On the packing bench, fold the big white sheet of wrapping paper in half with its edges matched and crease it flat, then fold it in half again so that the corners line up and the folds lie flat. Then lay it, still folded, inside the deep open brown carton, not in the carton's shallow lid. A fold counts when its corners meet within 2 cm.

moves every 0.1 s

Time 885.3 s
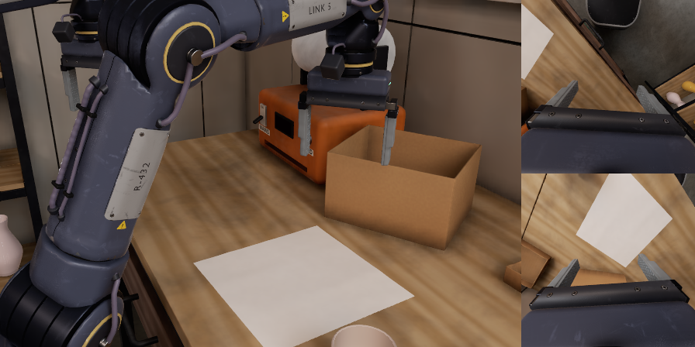C523 R530575436500600500406500533110e474521381 L428571482500600500406500533110e362522441

R499499499500500500460 L499499499500500500460
R497504499500497500460 L502503499498498500460
R494511498500492500460 L509509499494495499460
R491518498500488500500 L515514500489492499460
R490522498500485500460 L518517500487491499460
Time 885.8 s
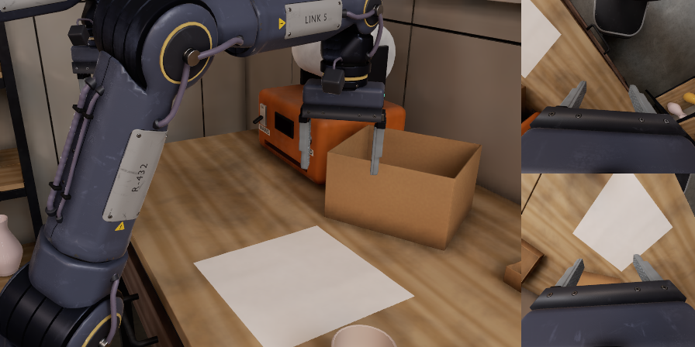C523 R528581435500600500402500521085e474521379 L433575482501599489403504525072e366524444

R489526498500483500468 L520519499486490499461
R489526498501482500500 L521520499486489498500
R489525498501483500500 L521520499486489498500
R489525498500483500500 L520520499485489498500
R489526498500482499500 L521520499485489498500
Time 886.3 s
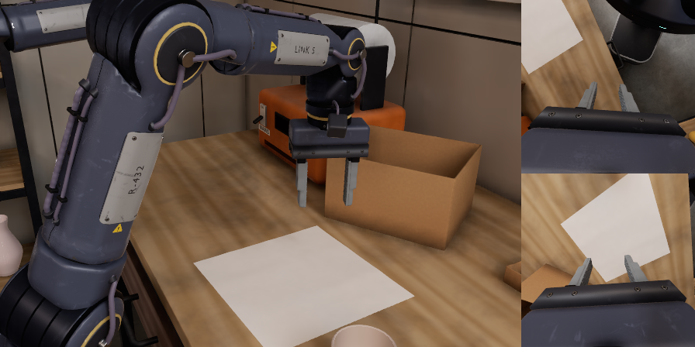C523 R523595435500600500401500489060e473520377 L444586482508593465401510504040e376534454

R489526498500482499500 L521519500486489499500
R489525497500483500500 L521519499486490499500
R489525497500483500500 L521519499485490498500
R488528498500483500500 L521520499485489498500
R487531498500483500500 L521520499486489498500
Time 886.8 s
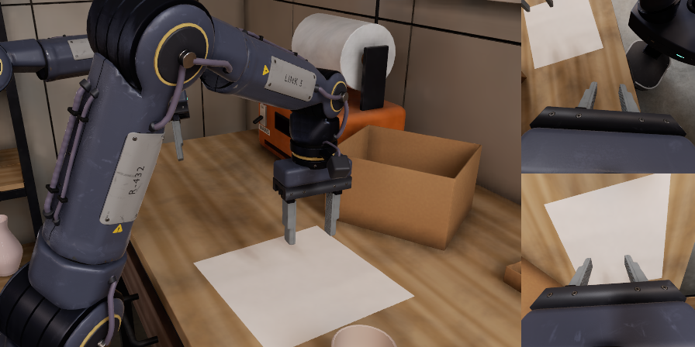C523 R517610434500600500409500459060e473520376 L456596482518581444402510482040e384547464

R489532498500487500500 L521519499486489498500
R490533497501493500500 L520519499486489498500
R492529498 L520519500486489499500
R494523498500499500500 L521519499486489499500
R496516499 L521518499486490498500
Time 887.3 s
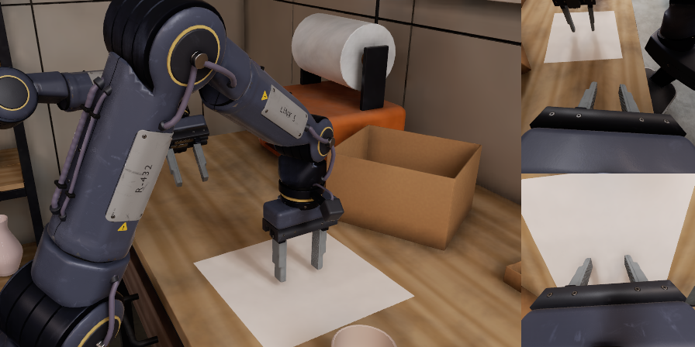C523 R514625433500600500413500450060e475521380 L467606482532564431408505462040e389561471

R498512499 L519518499486490498500
R498508499 L515515499489492499500
L510509500493494499500
L505504500496497499500
hold
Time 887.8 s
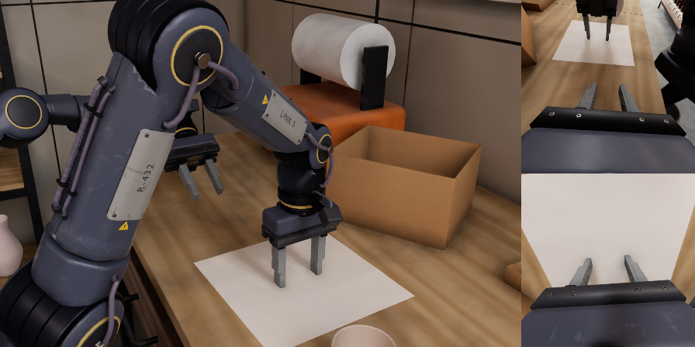C523 R514627433500600500413500450060e476522382 L474612482541553425412500452040e391571474

hold
hold
L499499499
hold
L498498498
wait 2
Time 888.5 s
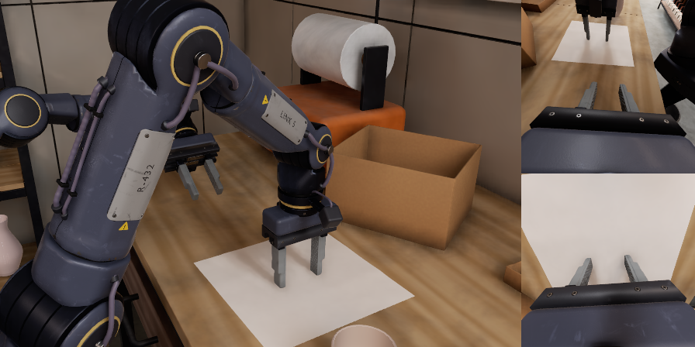C523 R514627433500600500413500450060e476522382 L473612482541553425412500452040e391570474

hold
R485503500500503500500
R471503501500505500500
R459503502500506500500
R453503502500507500500
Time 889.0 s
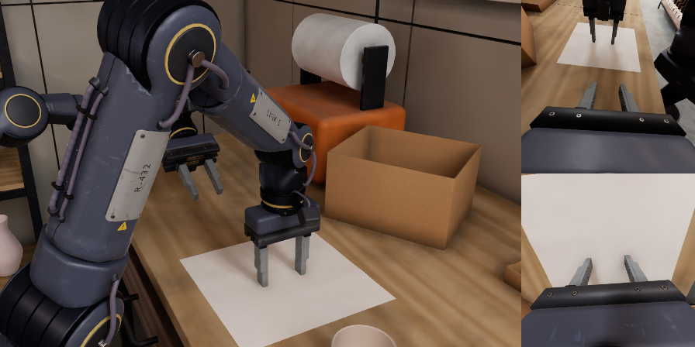C523 R505627434500600500411500455060e474521379 L474612482541553425412500452040e391570474

R451502502500508500500
R450502502500508500500
R451502502500508500500
R453502502500507500500
R463502501500506500500
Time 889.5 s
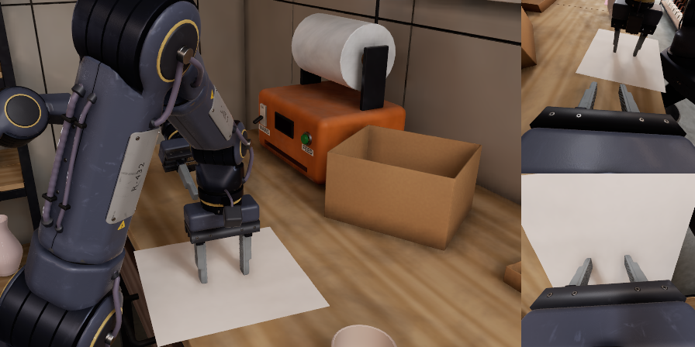C523 R481627435500600500406500467060e470519375 L473612482541553425412500452040e391570474

R475502500500504500500
R486502500
hold
hold
hold
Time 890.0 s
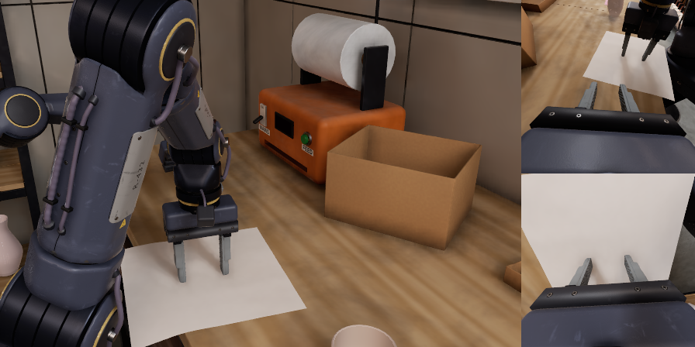C523 R475627436500600500405500470060e470519374 L474612482541553425412500452040e391570474

R498488499 L510505491500500500490
R496475498501500499500 L521511482
R490469496502500494500 L529515475
R481473494503500489500 L530516474
R474482493504501485500 L524518479
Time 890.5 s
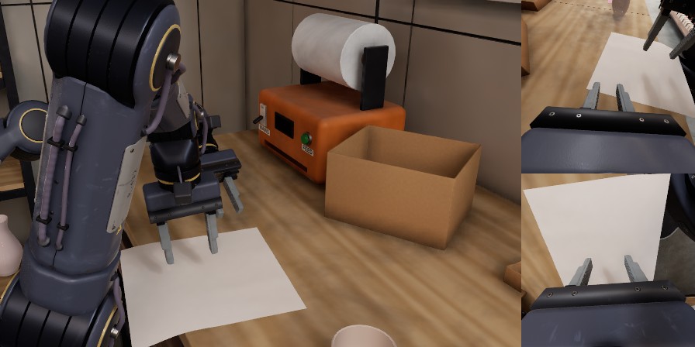C523 R470615434510599503405511471060e468519365 L486618472540553425412499452030e399575471

R472490492505501483500 L516518484
R471493491505500483500 L508517490
R472494491505500483500 L502513494
R471494491505500483500 L499508497
R471494491505500483500
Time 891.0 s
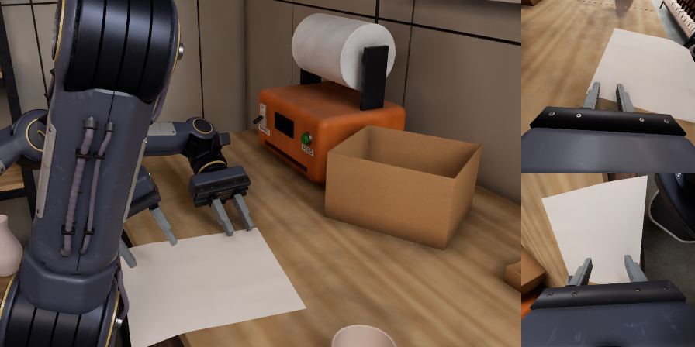C523 R455612430540591513413542473060e468519364 L489625469541552425412500452030e402579469

R473495492505500483500
R474496492505501483500
R477501493505501483500
R482507494505500483500
R488513496505500483500 L499502499
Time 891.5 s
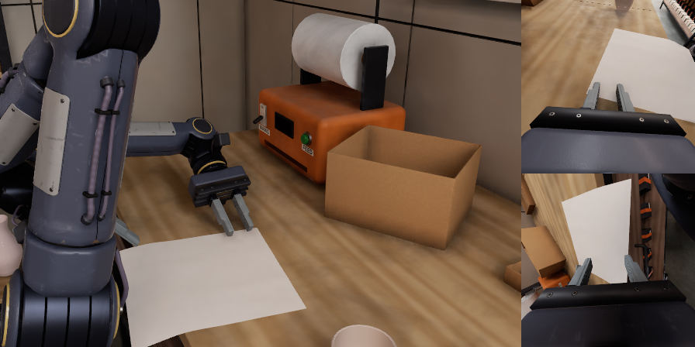C523 R445612426564574520429567478060e459517388 L489625469541552425412500452030e402579469

R493516497505501484500
R496520498505501483500
R498523499505500484500
R499524500503500488500
R501525500502500493500
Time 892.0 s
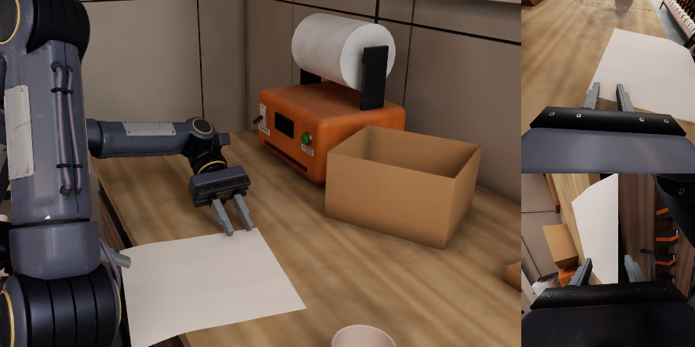C523 R443624426583551525452586485060e432524415 L489625469541552425412500452030e402579469

R507519501
R513511502
R515504503
R514501504
R508499502
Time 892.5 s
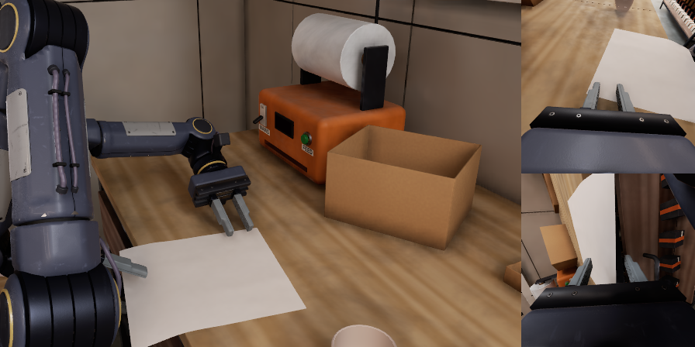C523 R449628428583550525452587486060e430527420 L489625469541552425412500452030e402579469

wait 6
R499499499
hold
hold
hold
R500499499500500500460
R500499499500500500460
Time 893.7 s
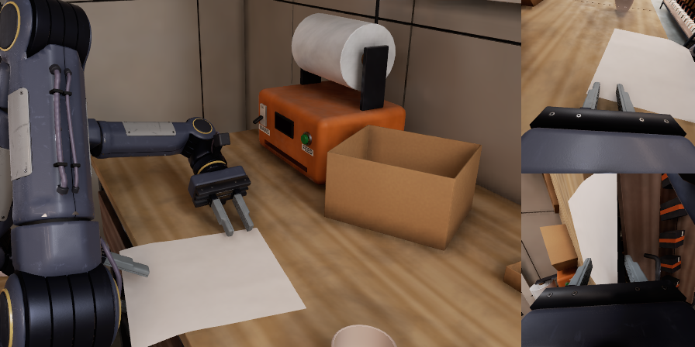C523 R449628428583550525452586485060e431527420 L489625469541552425412500452030e402579469

R499498499500500500460
R499496499
R499495500500500500460
R500495499500500499466
R500495499
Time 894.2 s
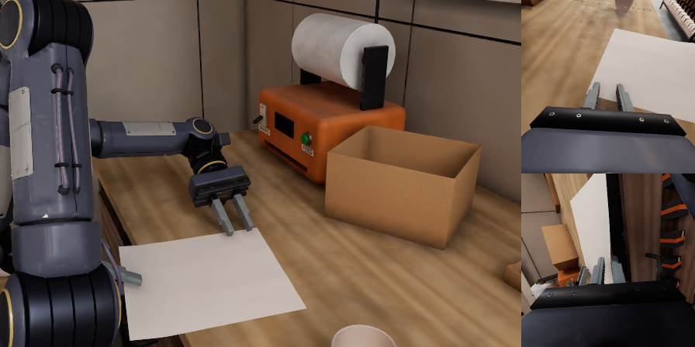C523 R449626428583550525452587485005e432526418 L489625469541552425412500452030e402579469

R500495499
R499495499
R499496499
R499497500
hold
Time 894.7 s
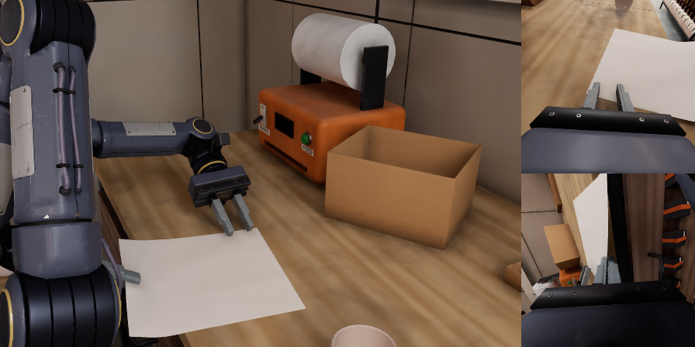C523 R450624428583550525453587485002e434525417 L489625469541552425412500452030e402579469

hold
hold
R500497499499500505500
R501494499497500511500
R502491499496500515500
R502490500495500517500
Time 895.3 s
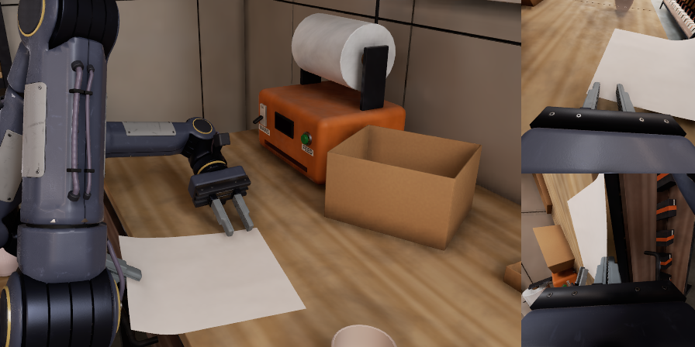C523 R450622428576561523442579482002e446520407 L489625469541552425412500452030e402579469

R502490500495500517500
R502489500495500518500
R502489501495500518500
R503489501495500518500
R504489500495500517500
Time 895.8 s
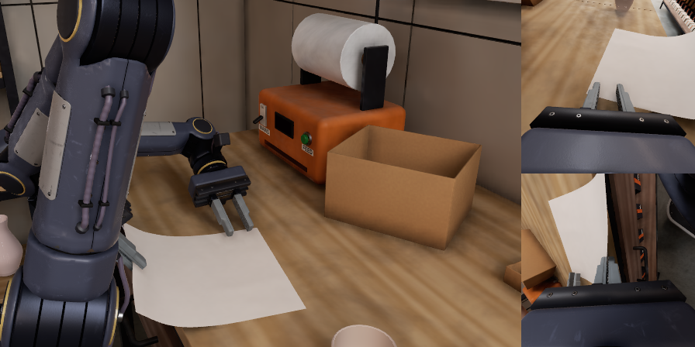C523 R452617428553584516420555476002e465517379 L489625469541552425412500452030e402579469

R503488501495500517500
R504488501495500517500
R504488501495500517500
R505489501495500517500
R506489502495500517500
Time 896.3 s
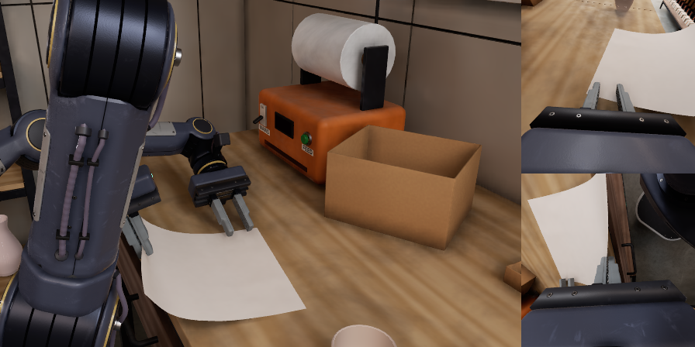C523 R454611429525597508407526472002e468520360 L489625469541552425412500452030e402579469

R507489502495500518500
R508490502495499518500
R509490502495499517500 L498502498
R509491501494500516500
R509491500494500517500 L496502496
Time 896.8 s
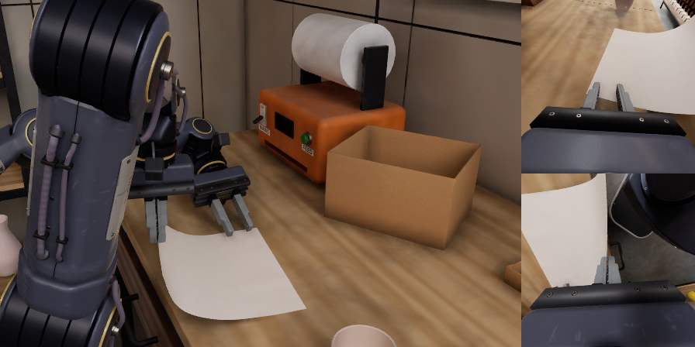C523 R459606430493600498404493471002e467520358 L489625469541552425412500452030e401578469

R509492499495500518500 L495502494
R508492498495500518500 L493502492
R508492497495500517500 L493502492
R508493497495500517500 L492502492501500501500
R510494498495500517500 L492502492
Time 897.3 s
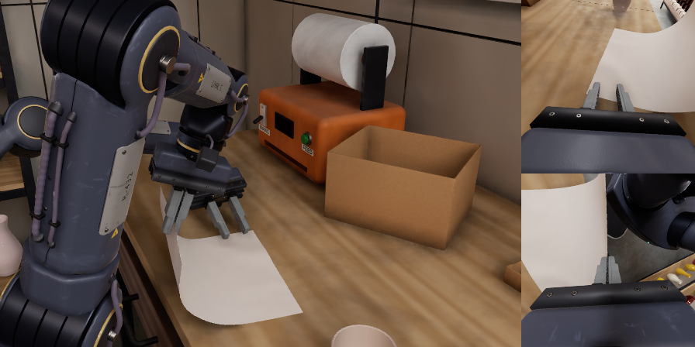C523 R463603430466593490411464473002e468519365 L487625466541552426413500452030e398573470

R513496499495500518500 L491502492
R516499500495500517500 L492502492
R522503502495500517500 L493502493
R526507504495500516500 L494502494
R528510505495500514500 L495502495
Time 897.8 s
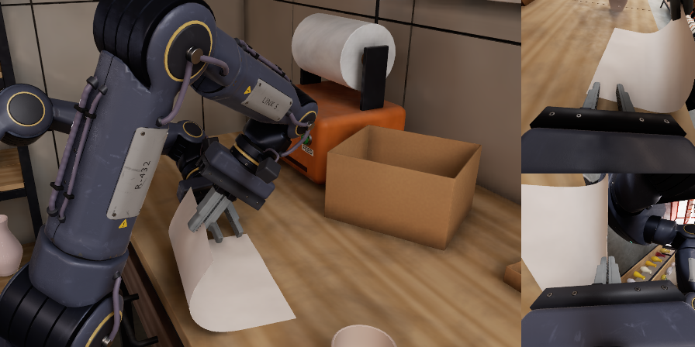C523 R474603430436575481428434478002e474521383 L484625463541553426413500451030e395568470

R528513506496500513500 L495502496
R526516506497500511500
R523518506497500509500
R519517505497500507500
R514514504498500506500
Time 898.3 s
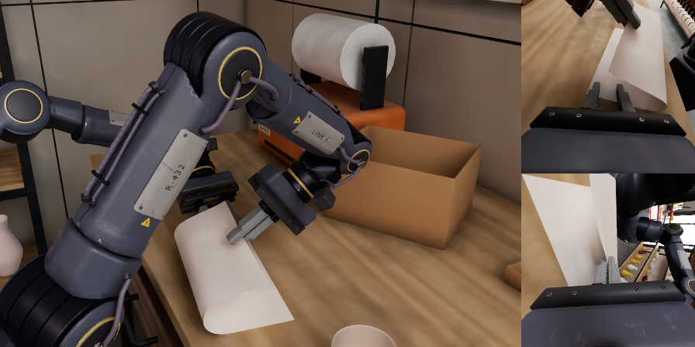C523 R487610434424561477442421483002e486532401 L484625462541553426413500451030e395567470

R507507502
hold
hold
hold
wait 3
R498499500
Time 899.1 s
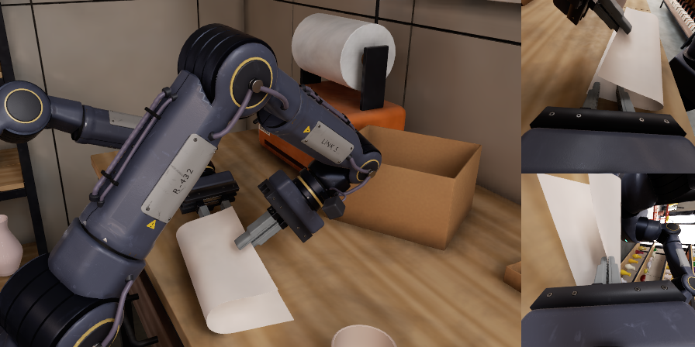C523 R490613435422558477445418484002e489535404 L484625462541553426413500451030e395567470

hold
hold
hold
R503506500
R507513501
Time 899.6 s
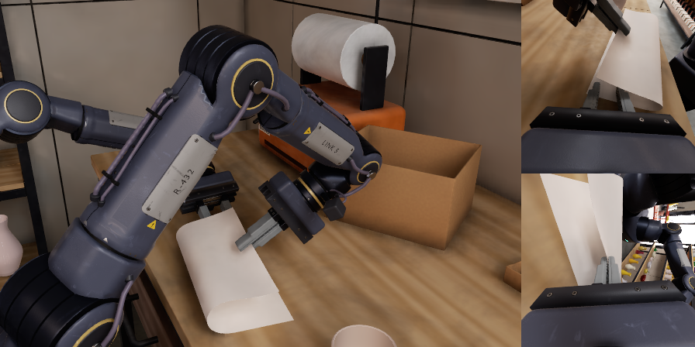C523 R491615435422558477445418484002e489535404 L484625462541553426413500451030e395567470

R509515501
R508514501
R506512501 L496497504
R504510501 L494493510
R502505500 L492491521
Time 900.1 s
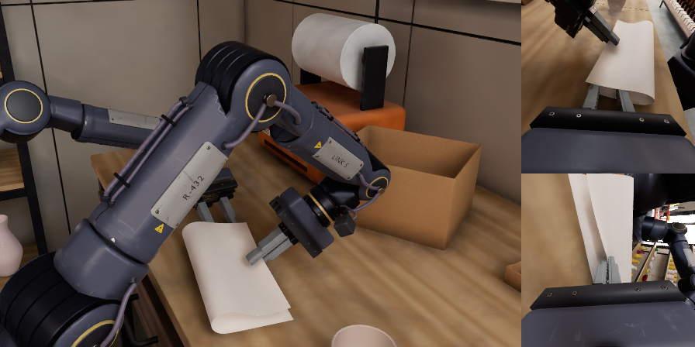C523 R495622436422558477445418484002e493540408 L483623465541553426412500452030e394567470

L488490527501501500500
L479481520503503501500
L472469507506505503500
L469461493508507504500
L473464481509507504500
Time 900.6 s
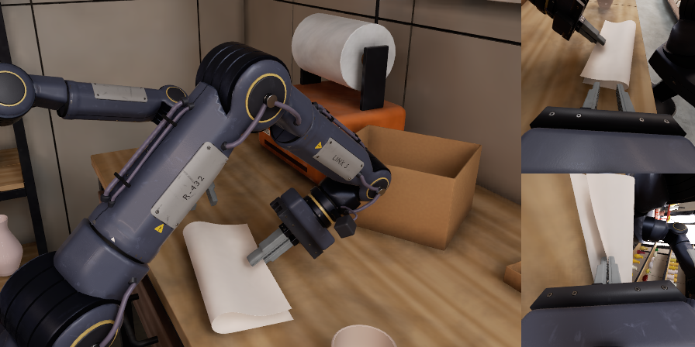C523 R495622436422558477445418484002e493540408 L471610470533561428409500458030e389559470

L485475466508507503500
L498489453507506503500
L507500446506505503500
L509503446506504502500
L510504447505504502500
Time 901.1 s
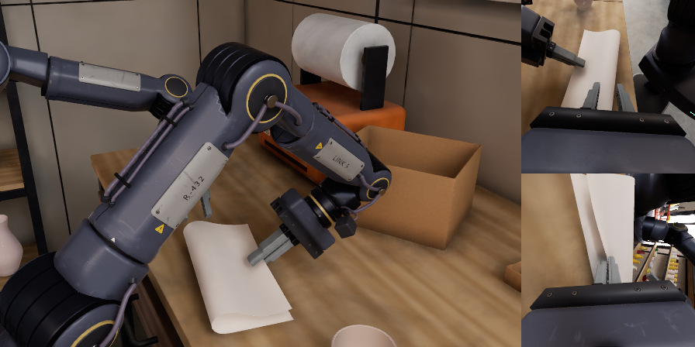C523 R495622436422558477445418484002e493541408 L472607448524570433406500466030e388544458

L509503449505504501500
L507502460504503501500
L505501471503503501500
L502500487
hold
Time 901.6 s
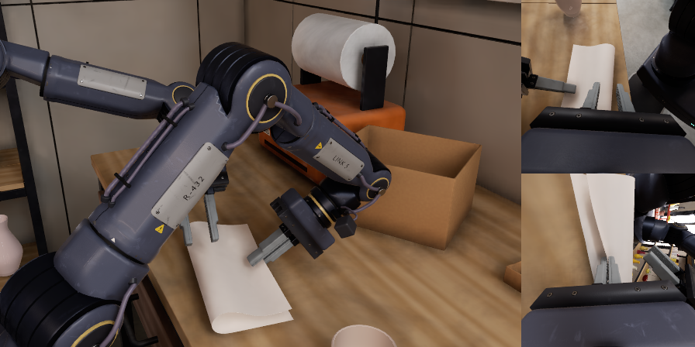C523 R495622436422558477445418484002e493541408 L476608430519575436404500471030e392540449

hold
L498499499
hold
L498504498500500500470
L497511498
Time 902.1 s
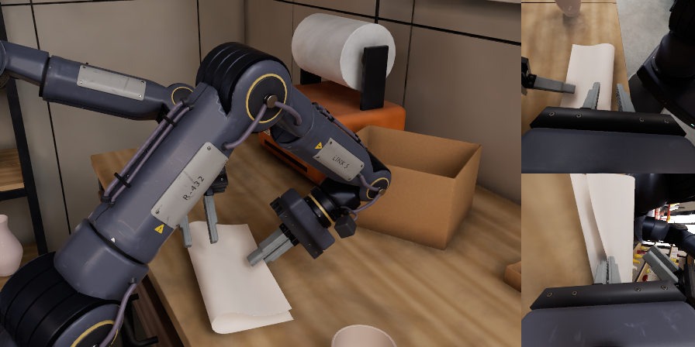C523 R495622436422558477445418484002e493541408 L475609430519575436404500471030e392540449

L496517498
L495519498
L496519498
L496518498
L497517498
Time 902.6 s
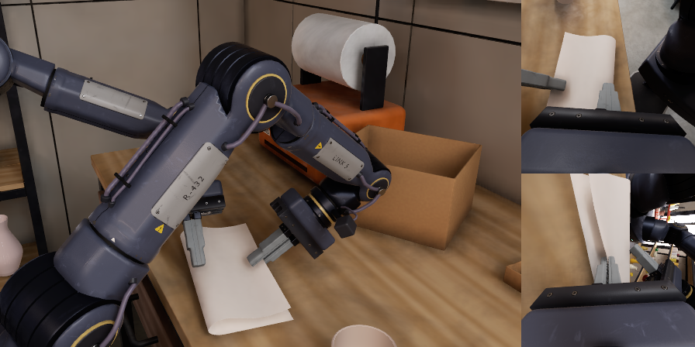C523 R495622436422558477445418484002e493541408 L474619429519574436404500471000e393542451

L496515499
L497513499
L498512499
L498509499
hold
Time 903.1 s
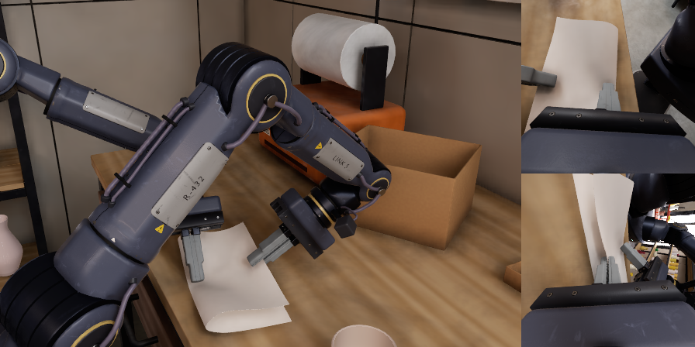C523 R495622436422558477445418484002e493541408 L473625429519574436404500471000e394544452

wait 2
L499500500
hold
R499499500500500500520
L499501499
R503496500
R509491502
R514485502501500499500
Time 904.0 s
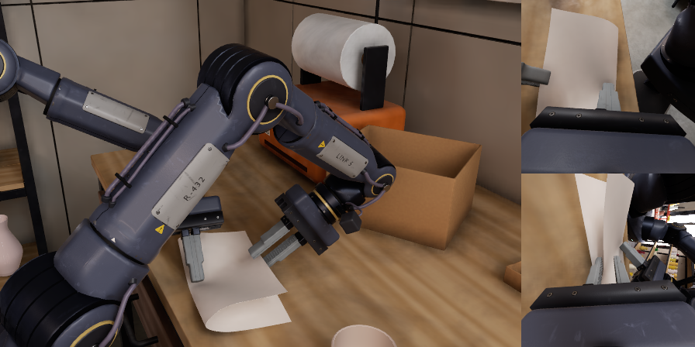C523 R497620436422558477445418484022e493541408 L473625429519574436404500471000e394545453

R515481498501500497500
R513477488502500493500
R506475475504500487500
R496476464505500484500
R487481459505500484500
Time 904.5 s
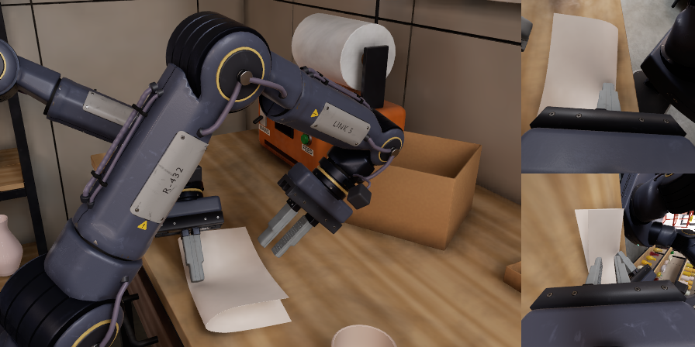C523 R501608425434573481430431479022e487530396 L473625429519574436404500471000e394545453

R479489460504500486500
R471498462503499489500
R465503464502499491500
R463505465502500492500
R468504470502500493500
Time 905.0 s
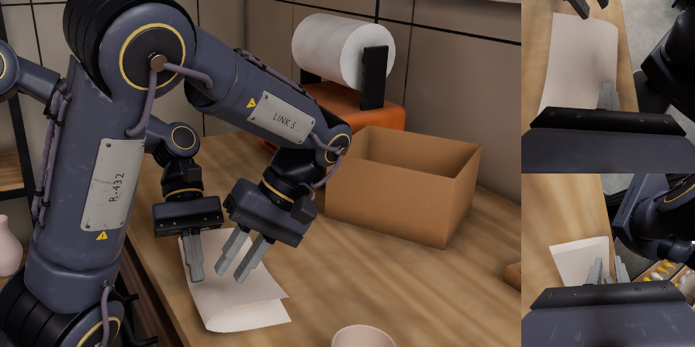C523 R485609406449585485419447476022e470519369 L473625429519574436404500471000e394545453

R476503477501500495500
R485501486500500497500
R493500494500500499500
hold
hold
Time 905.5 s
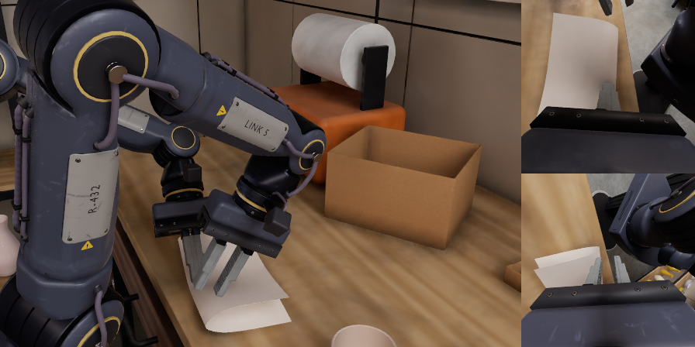C523 R480609402452587486417450475022e464519359 L473625429519574436404500471000e394545453

R498509498
R496518496
R495522496
R496521496
R497519497
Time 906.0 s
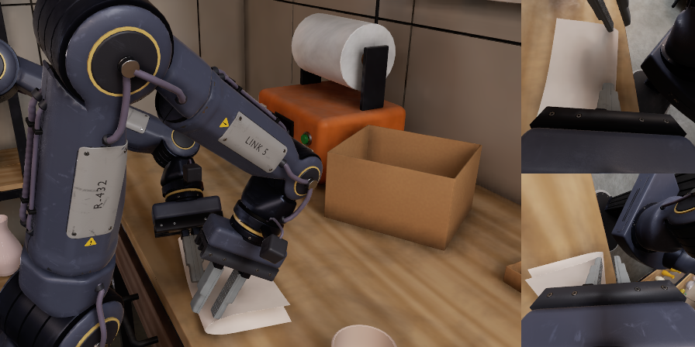C523 R479619400452586486417450475022e466519363 L473625429519574436404500471000e394545453

R497516498 L499499499
R497514499 L499489498
R497512499 L501478493
R498507499 L505478479500500499500
R498502499 L510487465
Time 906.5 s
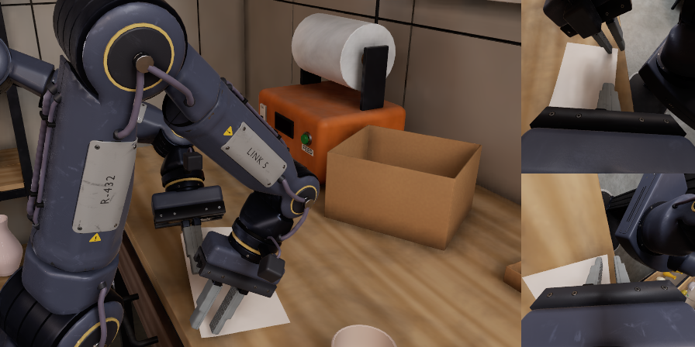C523 R478624400452586486417450475021e468519367 L474619426519574436404500471000e393542450

L513495457
L513500458
L508507468
L503514480
L500517492
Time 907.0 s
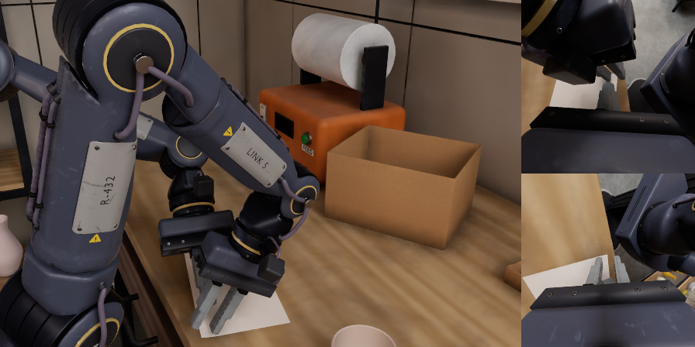C523 R478624400452587486417450475021e468519367 L480622408519574436404500471000e398542443

L499515497
L499509500
hold
hold
hold
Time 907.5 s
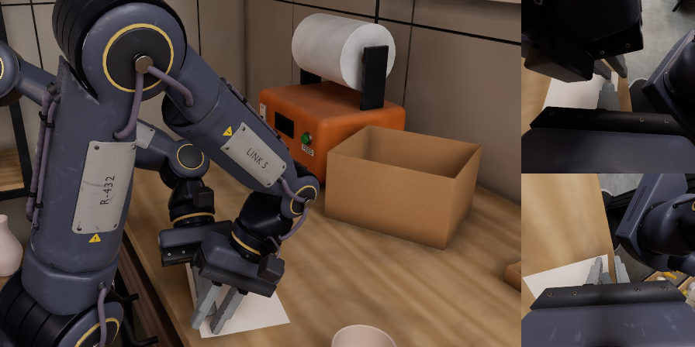C523 R478624400452587486417450475021e468519367 L480625407520574436404500471000e400544443

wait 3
L496501506
L494501514
L492501519
L492501521
L492501521
